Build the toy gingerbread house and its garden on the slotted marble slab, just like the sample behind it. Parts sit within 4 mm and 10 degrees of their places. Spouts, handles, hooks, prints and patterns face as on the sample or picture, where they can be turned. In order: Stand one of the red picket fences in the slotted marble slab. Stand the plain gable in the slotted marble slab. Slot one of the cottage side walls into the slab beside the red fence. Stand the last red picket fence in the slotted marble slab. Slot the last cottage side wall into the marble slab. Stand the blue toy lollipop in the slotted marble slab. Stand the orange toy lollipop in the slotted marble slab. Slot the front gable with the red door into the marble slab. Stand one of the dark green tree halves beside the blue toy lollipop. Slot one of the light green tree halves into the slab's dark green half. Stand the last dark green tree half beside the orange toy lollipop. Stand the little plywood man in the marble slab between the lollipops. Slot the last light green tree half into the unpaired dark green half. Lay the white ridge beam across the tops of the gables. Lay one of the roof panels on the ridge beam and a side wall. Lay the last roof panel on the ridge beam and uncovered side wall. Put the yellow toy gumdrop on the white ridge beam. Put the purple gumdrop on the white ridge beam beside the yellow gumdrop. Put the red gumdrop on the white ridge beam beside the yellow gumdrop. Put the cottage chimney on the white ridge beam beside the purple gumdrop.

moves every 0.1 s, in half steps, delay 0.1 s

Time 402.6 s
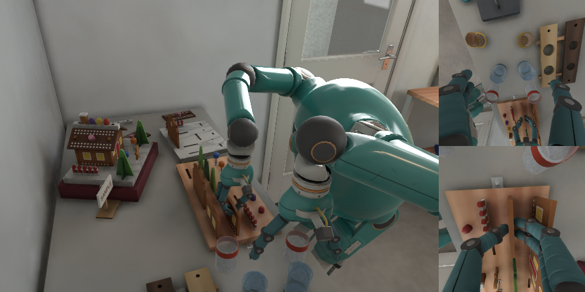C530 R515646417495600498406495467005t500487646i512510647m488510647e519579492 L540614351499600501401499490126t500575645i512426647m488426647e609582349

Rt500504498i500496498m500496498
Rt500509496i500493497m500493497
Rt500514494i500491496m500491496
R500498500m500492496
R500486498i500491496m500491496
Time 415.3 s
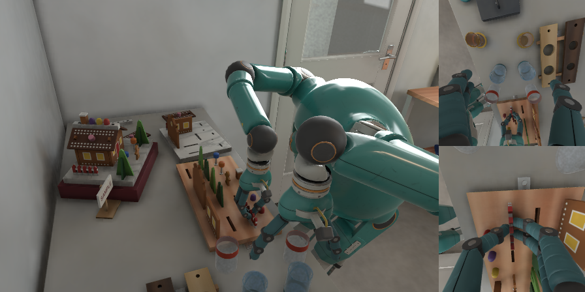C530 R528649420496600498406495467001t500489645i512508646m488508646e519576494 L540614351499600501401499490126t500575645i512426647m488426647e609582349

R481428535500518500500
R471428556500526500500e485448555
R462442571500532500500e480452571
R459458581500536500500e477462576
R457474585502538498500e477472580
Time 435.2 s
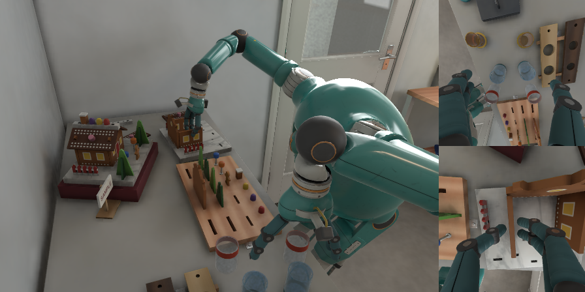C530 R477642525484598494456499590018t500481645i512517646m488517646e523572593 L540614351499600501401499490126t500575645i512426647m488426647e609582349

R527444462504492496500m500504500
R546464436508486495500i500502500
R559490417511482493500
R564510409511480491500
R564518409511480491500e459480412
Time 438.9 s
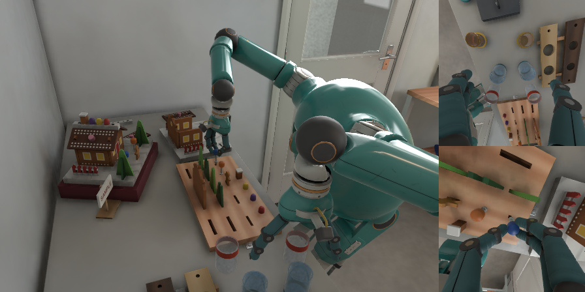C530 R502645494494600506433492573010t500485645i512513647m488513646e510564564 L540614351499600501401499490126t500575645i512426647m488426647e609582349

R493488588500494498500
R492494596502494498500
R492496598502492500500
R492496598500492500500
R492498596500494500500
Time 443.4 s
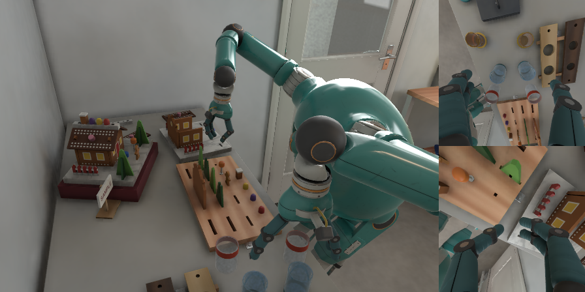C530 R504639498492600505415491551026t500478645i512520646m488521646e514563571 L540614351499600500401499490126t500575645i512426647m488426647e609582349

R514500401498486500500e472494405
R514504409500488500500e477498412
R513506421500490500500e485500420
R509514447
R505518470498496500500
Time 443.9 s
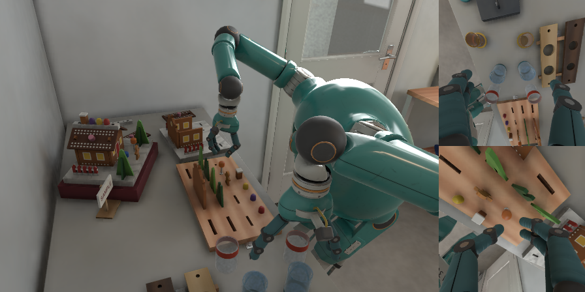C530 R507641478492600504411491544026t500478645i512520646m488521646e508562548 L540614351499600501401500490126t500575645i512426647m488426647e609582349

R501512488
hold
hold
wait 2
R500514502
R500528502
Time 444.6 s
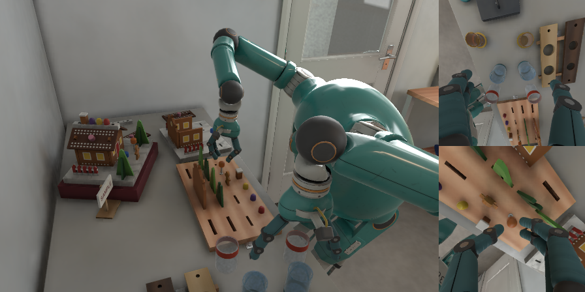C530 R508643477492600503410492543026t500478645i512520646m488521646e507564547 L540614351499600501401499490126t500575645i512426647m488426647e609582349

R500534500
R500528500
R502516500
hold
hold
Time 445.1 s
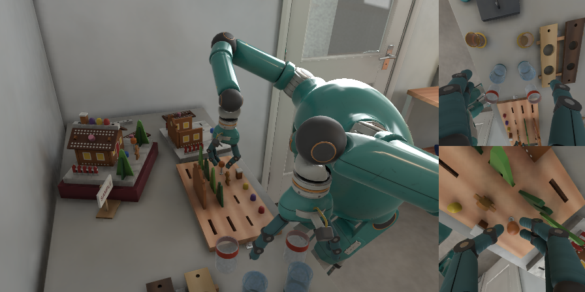C530 R508649477492600503410492543026t500478645i512520646m488521646e506567546 L540614351499600501401499490126t500575645i512426647m488426647e609582349

Rt500504500i500497500m500496500
Rt500505500i500496500
Rm500496500
Rt500505500i500496500m500496500
Rt500505500i500496500m500496500
Ri500496500m500496500
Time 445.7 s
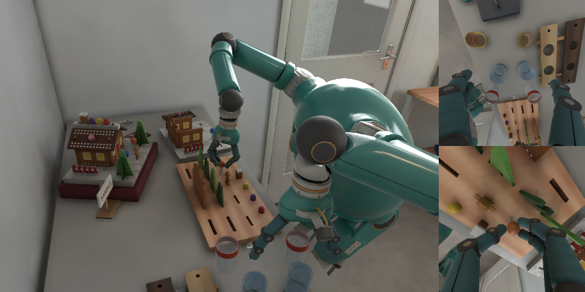C530 R508649477492600503410492543014t500484645i512516646m488516646e506567546 L540614351499600501401499490126t500575645i512426647m488426647e609582349

Rt500499500i500499500m500495500
Rt500503498i500498499m500498499
Rt500508497i500495498m500495498
Rt500511496i500494498
Rt500508497i500496498
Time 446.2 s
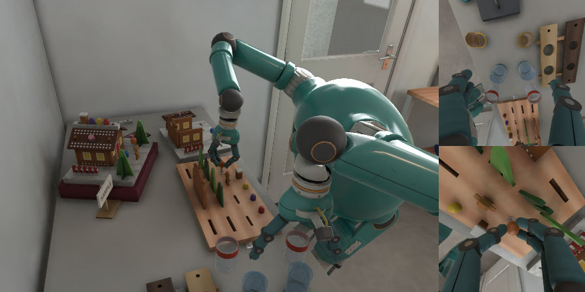C530 R508649477492600503410492543011t500486645i512515646m488514646e506567546 L540614351499600501401499490126t500575645i512426647m488426647e609582349

R500488500i500495498m500495498
R498474504
R492466527500498500500
R487466555i500494498m500494498e517480564
R481468583500496500500t500507497
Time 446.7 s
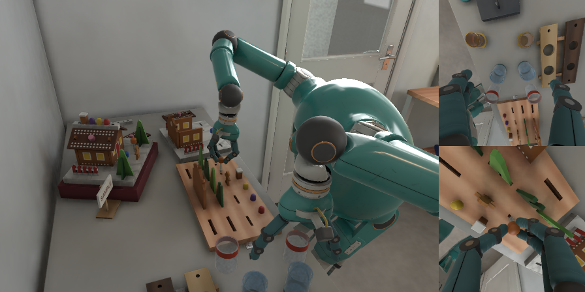C530 R506644481492600503410492542011t500486645i512515646m488514646e508564553 L540614351499600501401499490126t500575645i512426647m488426647e609582349

R478472598500496500500
R475476604500496500500t500508497
R475476604500496500500
R475476604502496500500i500493498e550508597
R475476606502496500500m500493497e557510591
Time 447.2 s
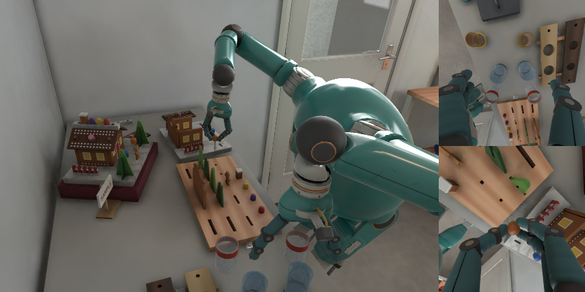C530 R500636508492600502408492539011t500486645i512515646m488514646e519565582 L540614351499600501401499490126t500575645i512426647m488426647e609582349

R475476604502494498500e557516585
R475478604e558520577
R475484604502496500500t500509496e560522569
R475490606502496500500t500510496e561526563
R473502606500496500500i500493497e558528555
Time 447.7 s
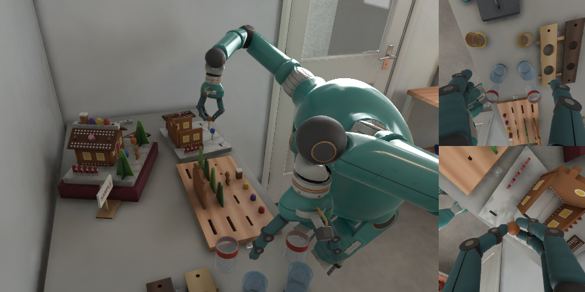C530 R493631536492600502407492535011t500486645i512514646m488514646e535571603 L540614351499600501401499490126t500575645i512426647m488426647e609582349

R473518602500496500500
R481544581502496500500
R487564557502496500500
R493558530
R497544510
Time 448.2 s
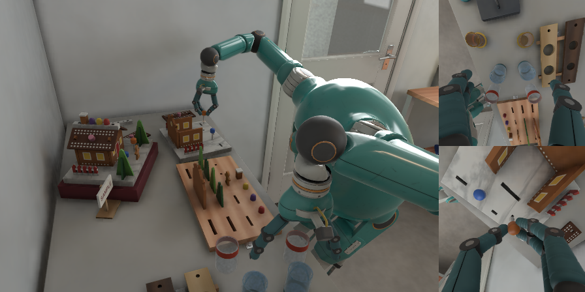C530 R487641558492600502406492532011t500486645i512514646m488514646e544577611 L540614351499600501401499490126t500575645i512426647m488426647e609582349

R500522502
R500508500
hold
hold
hold
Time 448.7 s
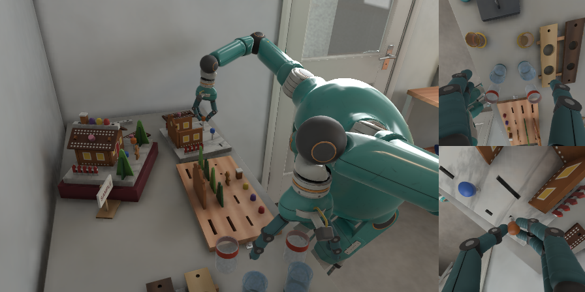C530 R487645559492600502406492532011t500486645i512514646m488514646e544578611 L540614351499600501401499490126t500575645i512426647m488426647e609582349

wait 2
R500506500502500500500
R502512500
R502518500
R500518500
R500512500
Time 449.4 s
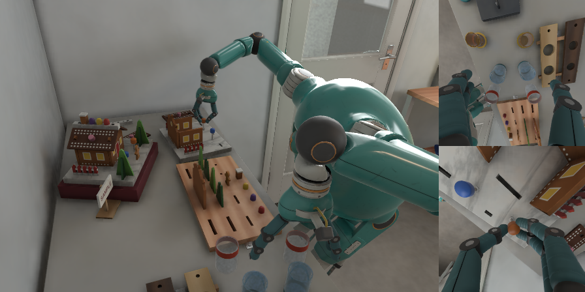C530 R487649559492600503406491532011t500486645i512514646m488514646e543578611 L540614351499600501401499490126t500575645i512426647m488426647e609582349

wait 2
Rt500505498i500496499m500496499
Rt500501500i500499500m500499500
Rt500498500i500502500m500502500
Rt500497500i500503500m500503500
Rt500496500i500504500m500504500
Rt500496500i500504500m500504500
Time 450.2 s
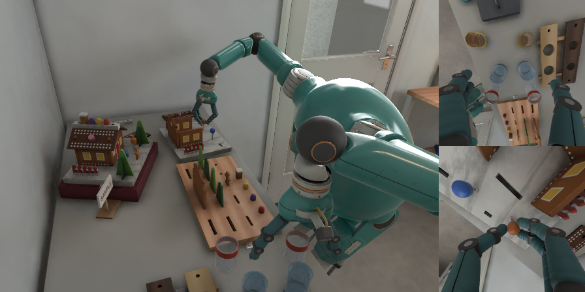C530 R487649559492600503406491532017t500483645i512517646m488517646e543578611 L540614351499600501401499490126t500575645i512426647m488426647e609582349

Rt500496500
Rt500497500m500502500
Rm500502500
Rt500498500
R500492500
R500476500i500501500
R499462484500498500500t500501500
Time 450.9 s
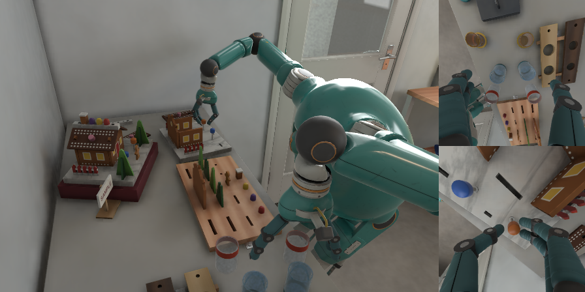C530 R487648559492600503406491532025t500478645i512520646m488521646e543578611 L540614351499600501401499490126t500575645i512426647m488426647e609582349

R500458456500492500500t500505499i500497500m500497500
R500460428500488500500t500500501i500501500m500500501
R500468408500484498500t500503499i500497499m500497499e444470451
R501476396500482498500t500501500i500498500m500497500e437468440
R501478392500482500500t500503499i500498500m500497499e437470434
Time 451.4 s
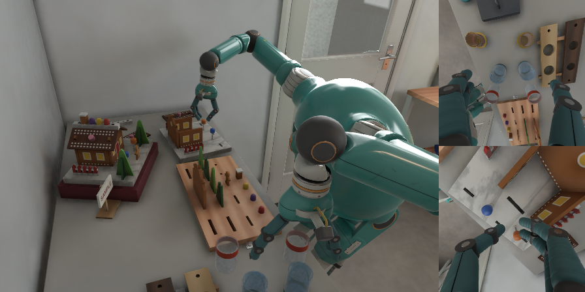C530 R488638542492600502403492522022t500480645i512519646m488519646e532572601 L540614351499600500401500490126t500575645i512426647m488426647e609582349

R503480392500482498500t500506498i500496499m500496499e440472429
R501480394498482498500t500500501i500499501m500500501e444474423
R501482394498482500500t500501500i500499500m500499500e448480421
R501482392498482500500t500498502i500501501m500501501e453480416
R501484394498482498500e457484412
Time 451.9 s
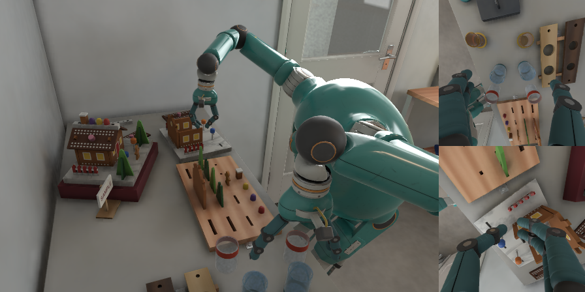C530 R489632509493600501400493503016t500483645i512517646m488517646e517565579 L540614351499600500401499490126t500575645i512426647m488426647e609582349

R499482394498482500500e464484409
R501480394500482500500
R501480394500482500500
R501482392498482500500
R501482392498482500500e488494401
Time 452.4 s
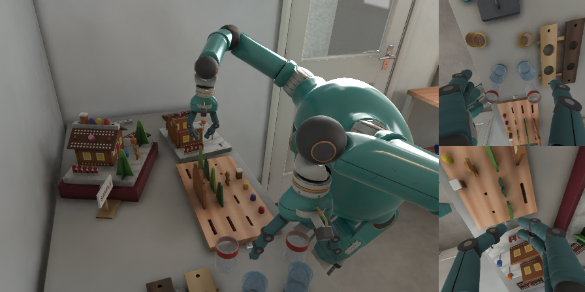C530 R489627483494600500401494488018t500482646i512517646m488517647e509563553 L540614351499600500401499490126t500575645i512426647m488426647e609582349

R501484394500482500500
R501484392500482500500
R501486396498484500500
R500490404498484500500e510508405
R501500422498486500500
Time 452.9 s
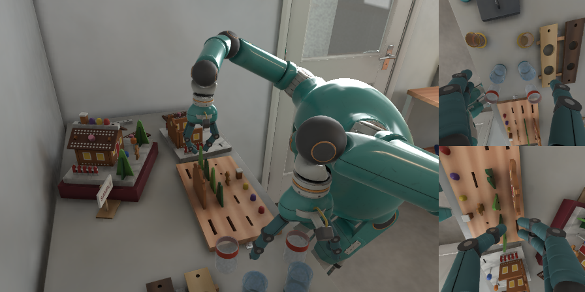C530 R490623452495600498405495471018t500482646i512517646m488517647e509564526 L540614351499600500401499490126t500575645i512426647m488426647e609582349

R500510450500492500500
R500512476500496500500
R499506492
hold
hold
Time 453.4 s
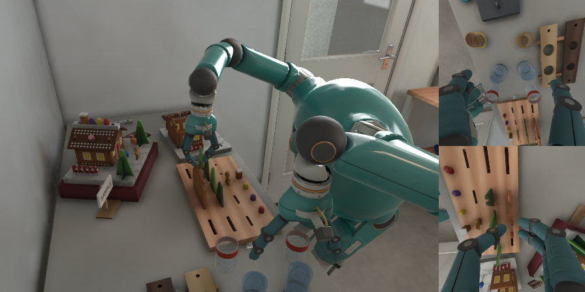C530 R490625444496600498406495466018t500482646i512517646m488517647e510566518 L540614351499600501401499490126t500575645i512426647m488426647e609582349

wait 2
R500514502
R500530502498500502500
R500544502
R500550500
R502546500
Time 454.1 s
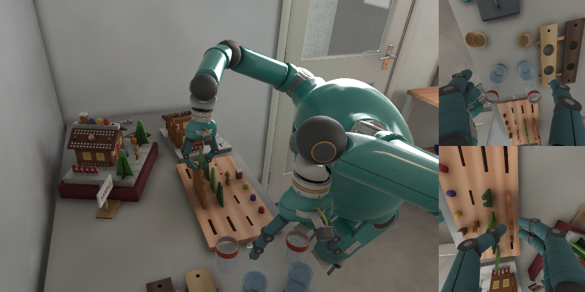C530 R490632445495600497406494467018t500482646i512517646m488517647e508570520 L540614351499600501401499490126t500575645i512426647m488426647e609582349

R502532500
R500516500
hold
hold
Rt500505500i500496500m500496500
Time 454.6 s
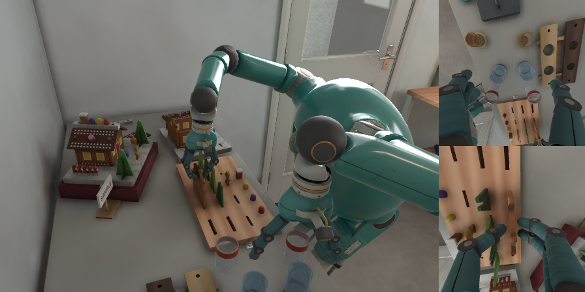C530 R490638445495600497406494467018t500482646i512517646m488517647e507572520 L540614351499600501401499490126t500575645i512426647m488426647e609582349

Rt500506500m500495500
Rt500506500i500495500m500495500
Rt500506500i500495500m500495500
Rt500506500i500495500m500495500
Rt500501500i500495500m500494500
Rt500504498i500498499m500497499
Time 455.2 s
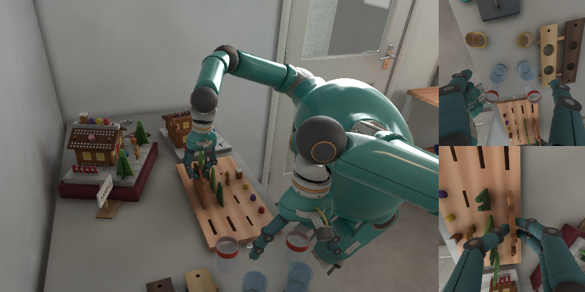C530 R490637445495600497406494467005t500489647i512511647m488511648e507572520 L540614351499600501401499490126t500575645i512426647m488426647e609582349

Rt500510495i500494497m500493497
Rt500516492i500491496m500490495
Rt500516492i500489495m500489495
R500498500t500516492i500488495m500488494
R500488500m500488495e506486499
R500472500
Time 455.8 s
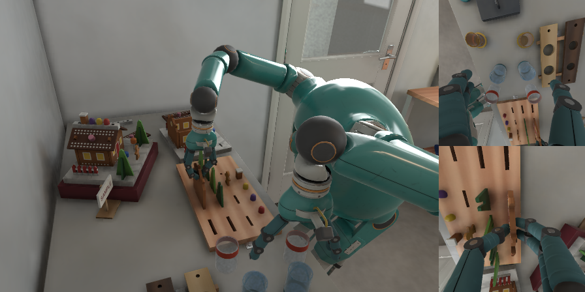C530 R490637445495600497406494467003t500491645i512511646m488510647e507571520 L540614351499600501401499490126t500575645i512426647m488426647e609582349

R500450502
R499432510
R498416526500498500500
R496416548
R496432574500498500500e504462569
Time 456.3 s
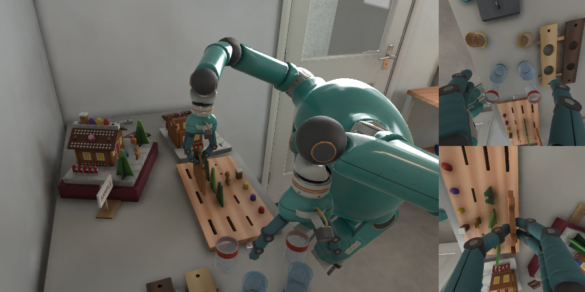C530 R490618450495600497406494466002t500491645i512511646m488510647e510563525 L540614351499600501401499490126t500575645i512426647m488426647e609582349

R494456594500496500500e503470589
R493472604502496498500e502484598
R493482608502496498500e504494599
R493482606e510496599
R495484608500496500500e516498598
